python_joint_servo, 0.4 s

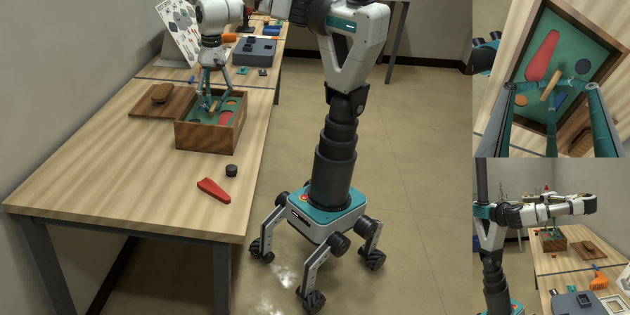R joints 108 51 -94 132 98 -89 127, 478 -149 90, 0 0 -100, 69 -72 0, 17, tips 0 -12 200, 14 9 200, -14 10 200. Torso joints 251. Base. Camera 1061 795 633, -49 -68 -55, -82 58 2
arm.servo_j([1.885, 0.891, -1.637, 2.307, 1.710, -1.553, 2.213])
arm.gripper.move(0.017)
arm.move_thumb(0.000, -0.012, 0.200)
arm.move_index(0.014, 0.009, 0.200)
arm.move_middle(-0.014, 0.010, 0.200)
torso.move(0.251)
base.move(0.000, 0.000, 0.000)

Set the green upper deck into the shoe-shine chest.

arm.servo_j([1.873, 0.892, -1.644, 2.308, 1.693, -1.545, 2.214])
arm.gripper.move(0.013)
arm.move_thumb(0.000, -0.011, 0.200)
arm.move_index(0.014, 0.008, 0.200)
arm.move_middle(-0.013, 0.008, 0.200)
